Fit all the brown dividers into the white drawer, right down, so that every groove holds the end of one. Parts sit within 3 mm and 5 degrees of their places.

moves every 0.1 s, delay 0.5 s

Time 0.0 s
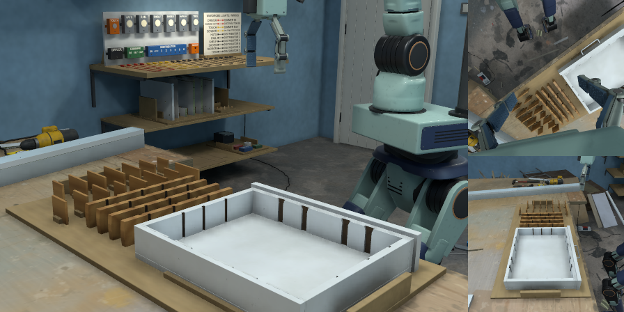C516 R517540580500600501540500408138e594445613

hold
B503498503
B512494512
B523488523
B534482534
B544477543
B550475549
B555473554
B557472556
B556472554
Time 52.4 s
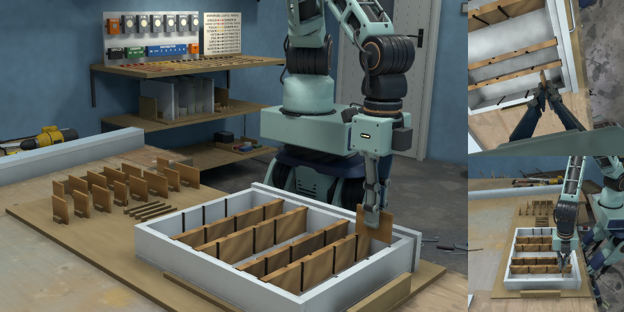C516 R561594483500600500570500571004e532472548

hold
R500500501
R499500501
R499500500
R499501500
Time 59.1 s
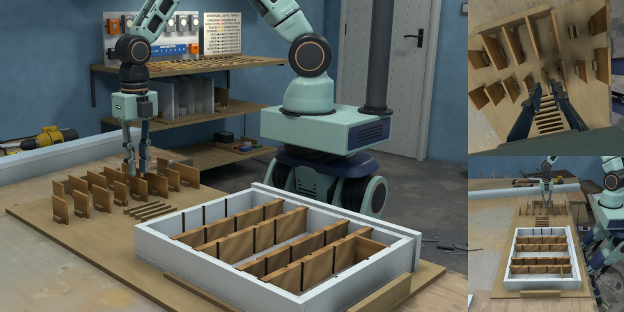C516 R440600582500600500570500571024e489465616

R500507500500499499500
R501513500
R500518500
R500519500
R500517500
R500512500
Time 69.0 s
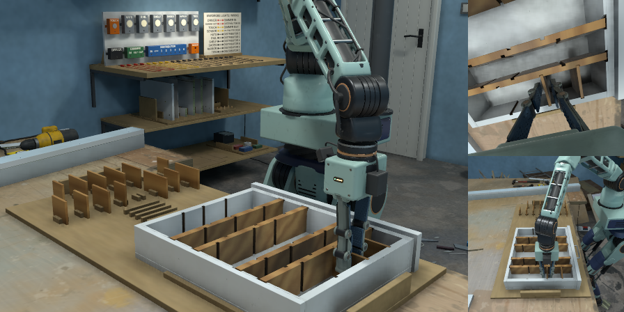C516 R549607471499600500570500571024e527485539

R452496535501500500500
R448499539
R447501540
R445500540
R444500540
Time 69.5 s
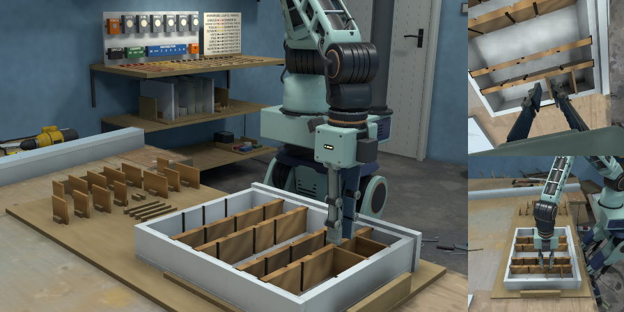C516 R541594477499600500570501571024e521475549

R445500540
R445500540
R445500540
R445500540
R446501540e480500530
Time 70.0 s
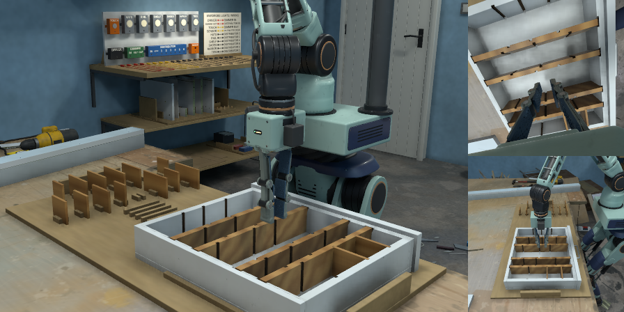C516 R511594498500600500570500571024e509466566

R446500540
R445500540
R445500540
R445500541
R445500540
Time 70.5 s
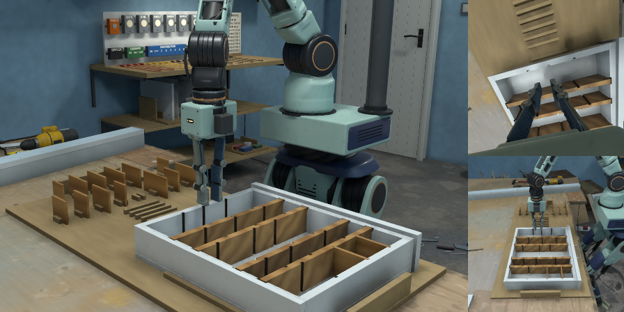C516 R481594520500600501570500571024e498464583

R445501540
R447501539
R451503536
R457507532500500501500
R468511524
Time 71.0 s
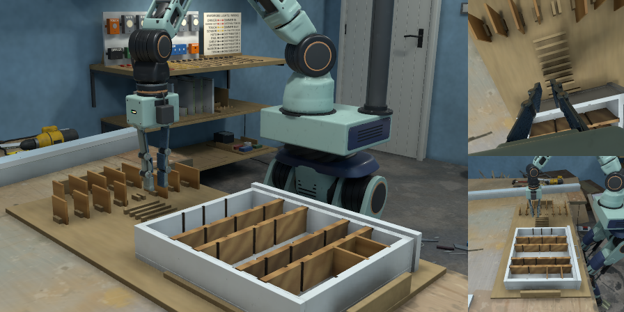C516 R451594541500600501570499571024e488467597

R481512514
R490511507
R496507502
R499503500
R501501499
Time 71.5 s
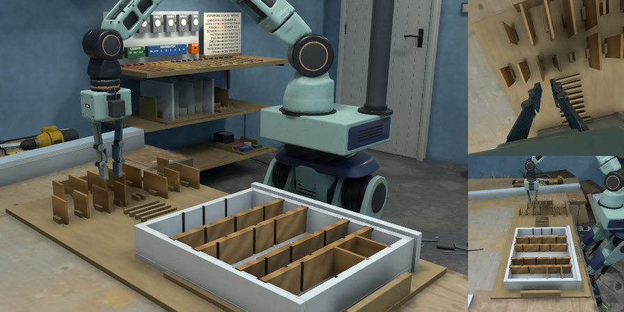C516 R425596561501600501570499571024e478475607

R501501499
hold
hold
hold
R500506500
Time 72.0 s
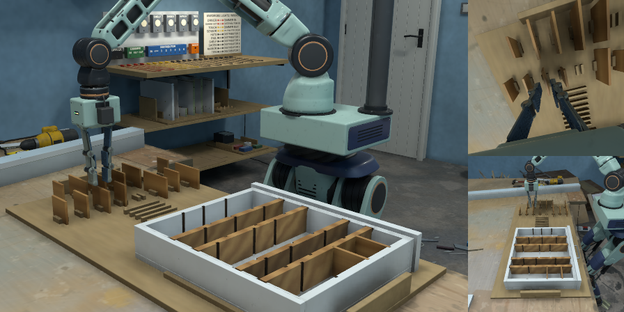C516 R421600563500600501570499571024e476478607

R500513500
R500518500
R500519500
R500516500
R501512500
R500506500
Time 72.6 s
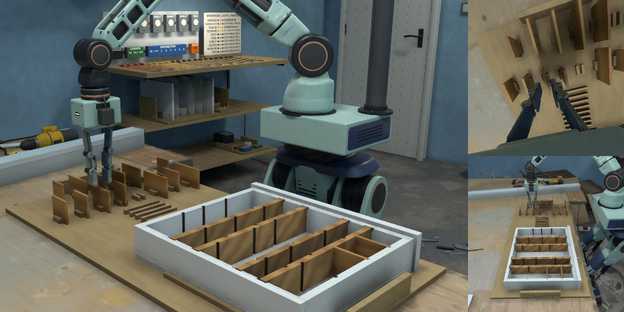C516 R421601563500600501570499571024e476478607

R500503500500500500476
hold
hold
hold
hold
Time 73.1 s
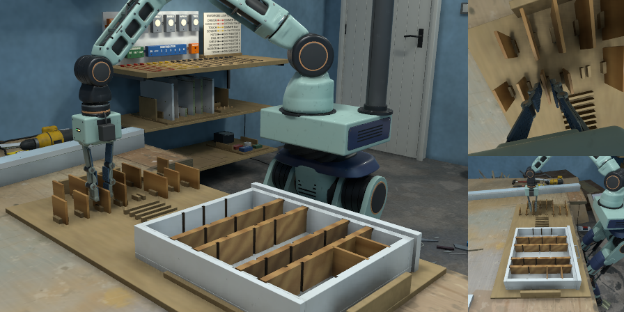C516 R421610563500600501570499571024e473483605

hold
R500499500
R500491500
R500480500
R501466500
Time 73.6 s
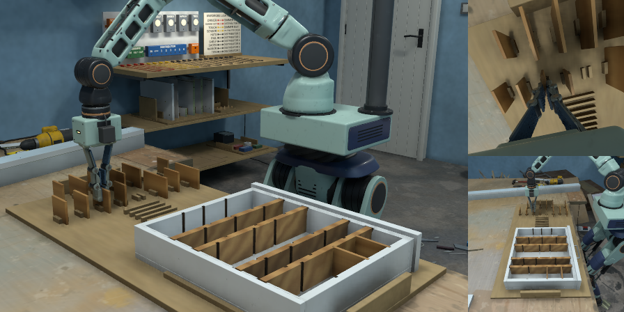C516 R421611563500600501570499571005e472483605

R502456499
R508456492
R517463483e518480499
R529475471e517483492
R538487463
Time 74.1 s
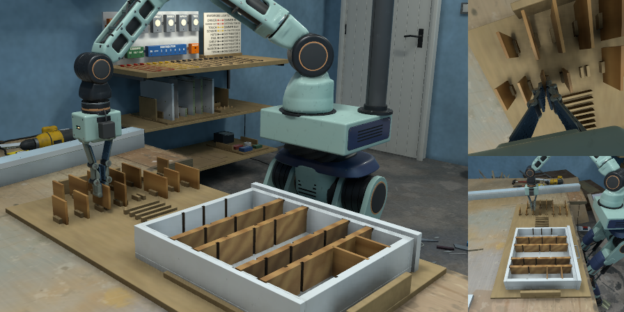C516 R421605563500600501570500571004e476478606

R544495455
R545499454
R547500454
R547500455
R547500454
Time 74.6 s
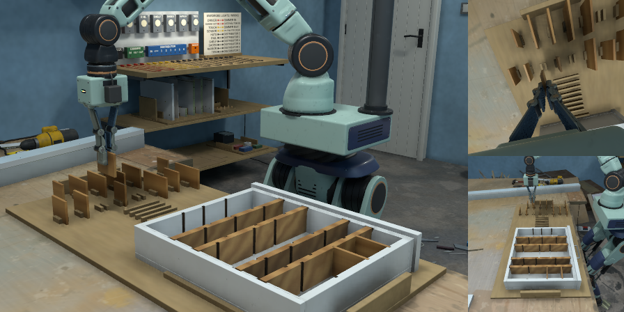C516 R431586554500600501570500571004e486468603

R548500452
R547500454
R547500455
R547500453499499500500
R548500453
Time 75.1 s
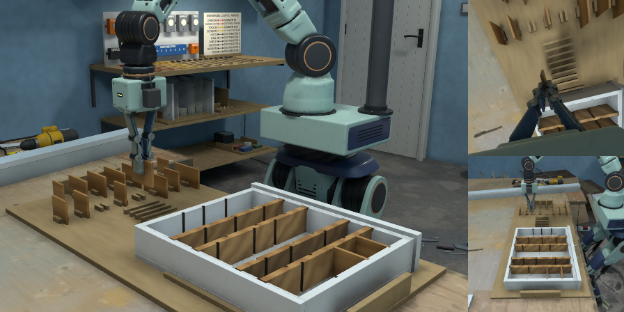C516 R453585532499600501570499571004e492465592

R547500454e510510470
R546500455
R547500454
R547500454
R547500454
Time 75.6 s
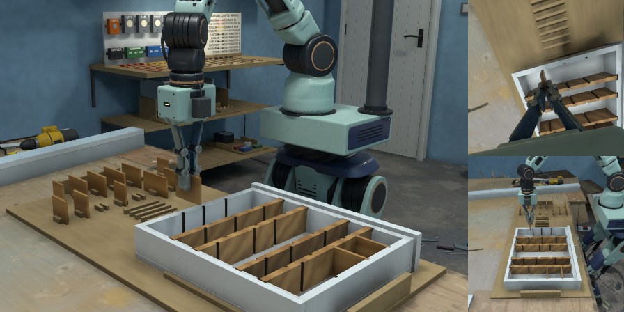C516 R482585504499600501570500572004e501467573

R547500454
R545500456
R543500458
R535502466
R525504475
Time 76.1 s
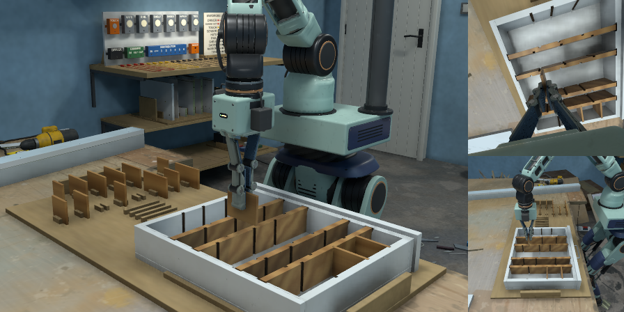C516 R505585482499600501570500572004e507473558

R515505485
R507505493
R502503497
R500502499
hold
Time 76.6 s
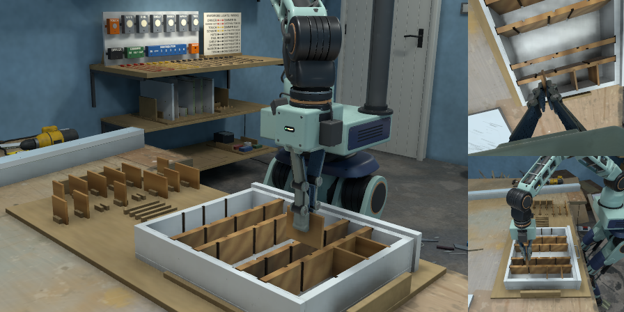C516 R531586458499600501570500572004e522488538

hold
hold
hold
hold
R499507500500501500500
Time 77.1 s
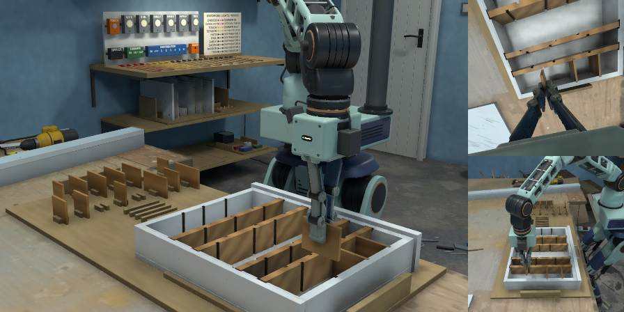C516 R534588455499600500570501572004e523490537

R499514500
R500515500
R500511500
R500507500
R500504501
R501502501
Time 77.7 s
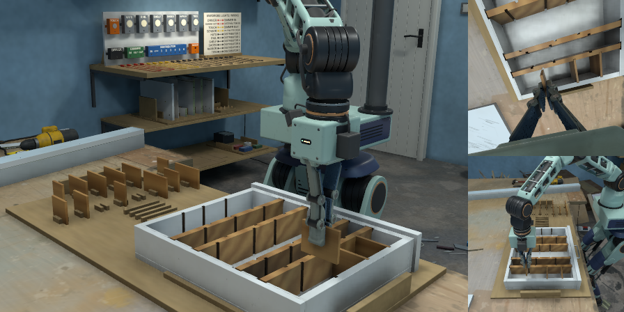C516 R533590455499600500570501571004e523491536

R501501500
R500501499
R499501499
hold
R500500501
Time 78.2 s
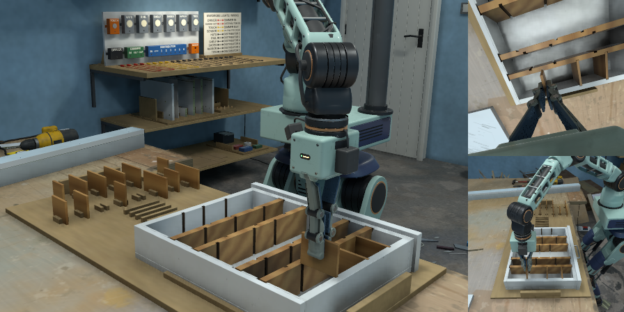C516 R533594455499600500570501571004e523492536

R500501501
R499501500
hold
R500501500
R501501500
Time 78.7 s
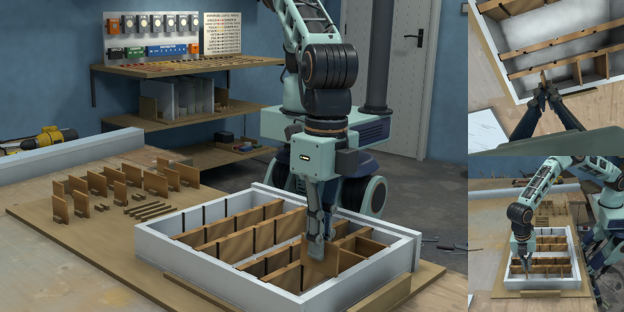C516 R533595455499600500570501571004e523492536

hold
hold
hold
R500504500
R500510500
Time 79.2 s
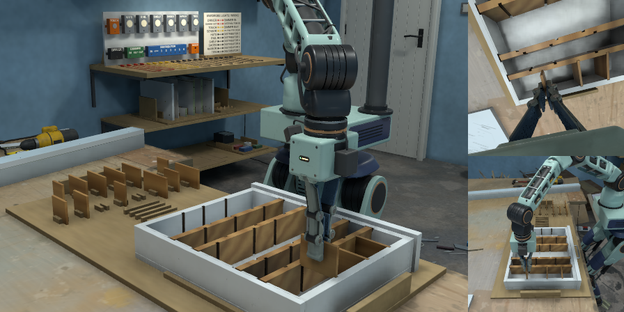C516 R533595455499600500570501571004e523493535

R500516500
R500519500
R500520500
R500518500
R500512500
R500509500
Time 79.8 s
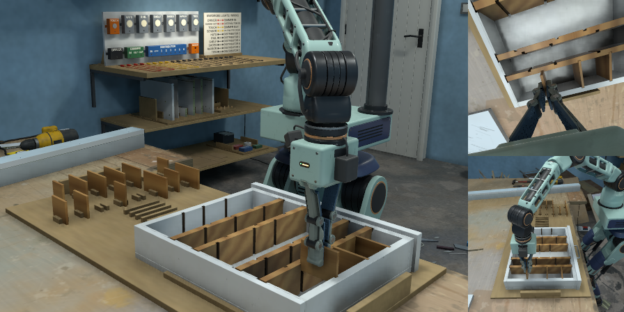C516 R533598455499600500570501571004e523494535

R500506500
R500504500
Re495504500
hold
hold
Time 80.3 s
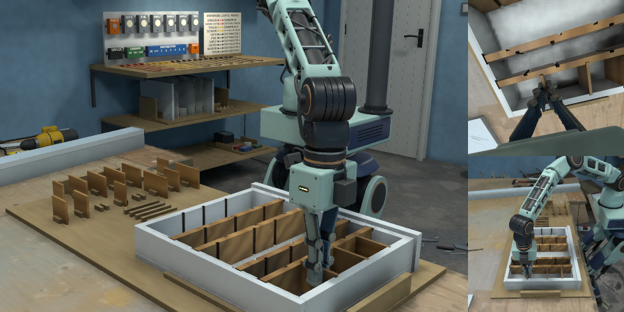C516 R533607455499600500570501571004e523499533

hold
R500500500
hold
hold
hold
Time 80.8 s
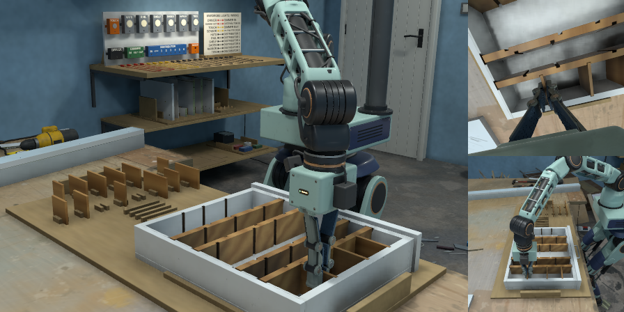C516 R533608455499600500570501571004e521499533

R500500500500500500518
hold
hold
R500500499
R500497499
R500490500
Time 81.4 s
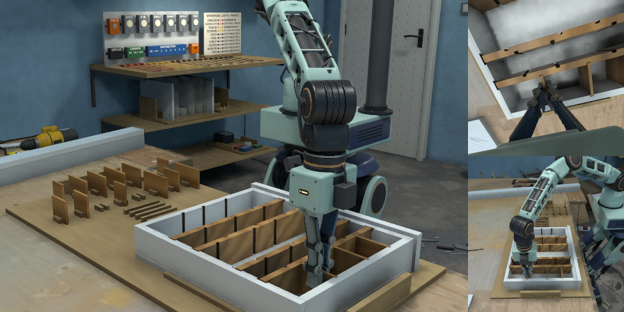C516 R533608455499600500570501571007e521499533

R499480502
R497472505
R494471513
R488479526
R482488539
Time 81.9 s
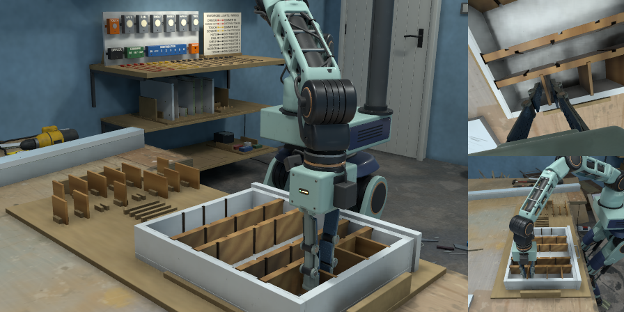C516 R533606455499600500570501571024e521498533

R476495550
R474499556
R473500559
R472500559
R471500560
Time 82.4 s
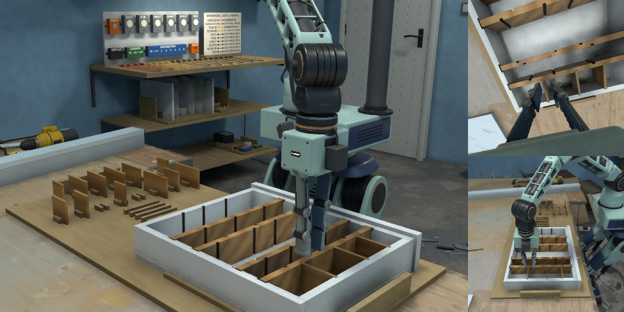C516 R528594465499600500570501571024e517484543

R472500559
R472500559e491481539
R472500559
R472500559
R473500559
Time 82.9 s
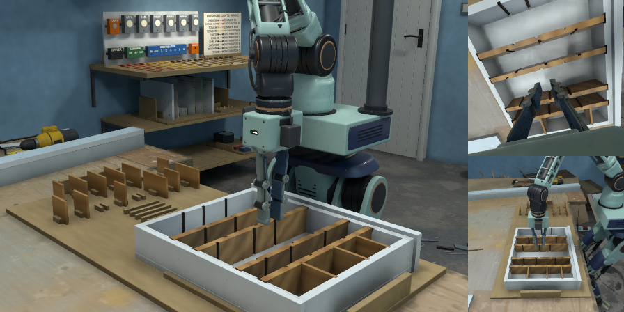C516 R514594494499600499570501571024e510469560

R472500559
R471501559
R471501560
R472500560
R472499560
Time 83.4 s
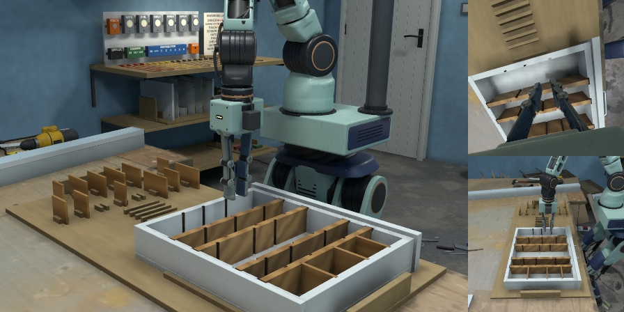C516 R497594530499600499570501571024e507457586

R472500560
R471500560
R471500559
R471500560
R472500559
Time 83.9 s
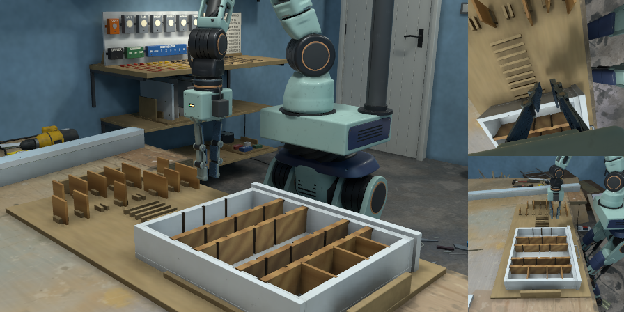C516 R482594562500600500570500571024e509452605

R471499560
R472500560
R473501558
R475504553
R479508544
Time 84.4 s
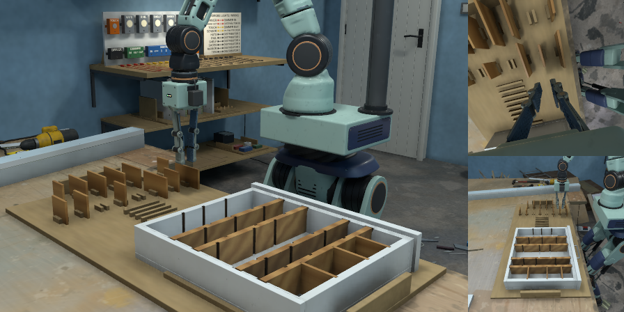C516 R466594594500600500570500571024e509452621

R484511532e489513520
R491512519
R496510509
R498507502
hold
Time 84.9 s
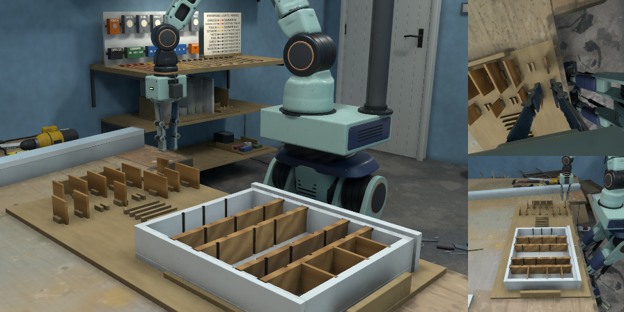C516 R453595621501600500570500571024e507455633

R500501499
hold
hold
hold
hold
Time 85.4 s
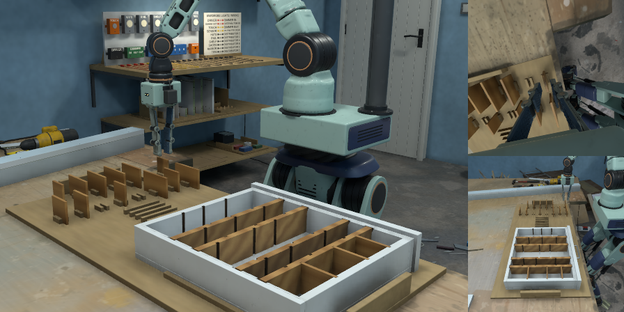C516 R450600629500600500570500571024e502460640

R500506500
R500513500500500499500
R500518500
R500520499
R500517499
R500511500
R500506501
